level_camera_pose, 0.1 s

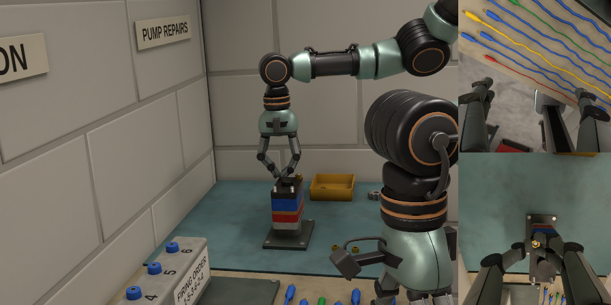R 90 380 1209, 1 100 0, 99 -1 -17, 0, tips 0 -11 145, 12 7 146, -12 5 146. L 158 358 486, 0 100 0, -18 0 98, 126, tips 0 75 145, 12 -74 147, -12 -74 147. Base. Camera 521, -2 26 97, 100 8 0
R522595552501600500599499483000t500500500i500500500m500500500 L540590372500600500482500598126t500500500i500500500m500500500 B500500500

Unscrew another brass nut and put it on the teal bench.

R523595552501600500599499483000t500509496i500493497m500496498
